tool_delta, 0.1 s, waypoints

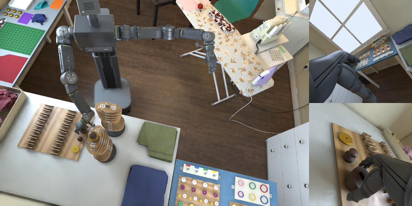R -451 1534 451, -1 100 0, -84 -1 -54, 68, tips 13 -1 105, 20 80 105, 5 79 105, -8 34 56, -18 33 50. L 456 1078 789, 6 95 -30, -20 30 93, 81, tips 13 10 103, 18 -89 104, 3 -90 105, -11 -90 102, -24 -88 86. Base. Camera 1569, 7 90 42, 100 -8 0

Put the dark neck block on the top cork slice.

R500500499501500501489t500505500i500494500m500495500r500500500l500500500 L500500500499500501500 B501500500
